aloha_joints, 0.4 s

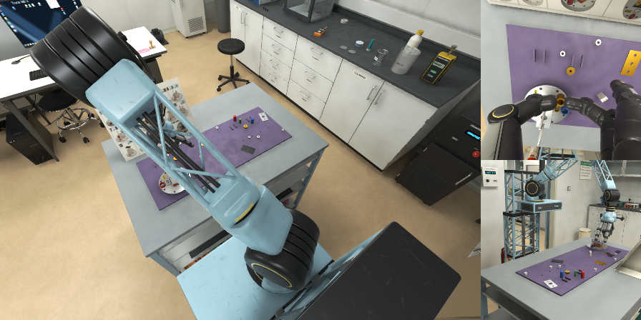R joints -26 46 -30 103 34 40 65, 725 49 125, 1 0 -100, 4 -100 0, 10, tips 0 -18 158, 30 98 175, 0 15 160, -30 105 172. Torso joints 630. Base. Camera 1 160 914, 49 -36 -80, -59 -81 0
[-0.461, 0.801, -0.525, 1.800, 0.594, 0.697, 1.132, 0.07, 0.000, -0.018, 0.158, 0.030, 0.098, 0.175, 0.000, 0.015, 0.160, -0.030, 0.105, 0.172, 0.630, 0.000, 0.000, 0.000]

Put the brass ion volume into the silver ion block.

[-0.510, 0.659, -0.483, 1.977, 0.513, 0.628, 0.964, 0.00, 0.000, -0.016, 0.157, 0.030, 0.097, 0.175, 0.000, 0.010, 0.157, -0.030, 0.097, 0.176, 0.630, 0.000, 0.000, 0.000]
